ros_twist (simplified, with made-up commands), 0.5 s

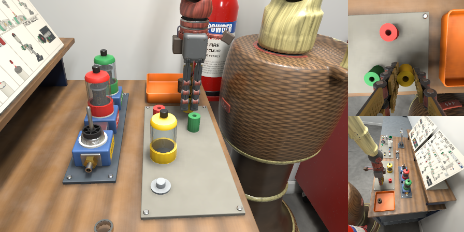R 370 104 917, 0 0 -100, -19 -98 0, 27. Camera 580 672 1242, -25 -81 -53, -96 27 3

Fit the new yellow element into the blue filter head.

twist: {linear: {x: 0.132, y: 0.061, z: 0.151}, angular: {x: 0.00, y: -0.01, z: 0.00}}
gripper: {position: 0.016}
